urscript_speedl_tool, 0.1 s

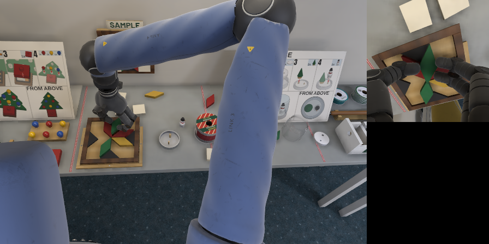R -198 812 576, 0 100 0, 95 0 -32, 26, tips 0 -26 159, 15 23 160, -15 22 160. Base. Camera 859, 6 80 59, 100 -7 0

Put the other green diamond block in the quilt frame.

speedl(in_tool([0.002, 0.008, 0.021, 0.00, 0.00, 0.00]), a=5)
rq_move(237)
set_thumb([0.000, 0.000, 0.000])
set_index([0.000, 0.000, 0.000])
set_middle([0.000, 0.000, 0.000])
set_base([0.000, 0.000, 0.00])
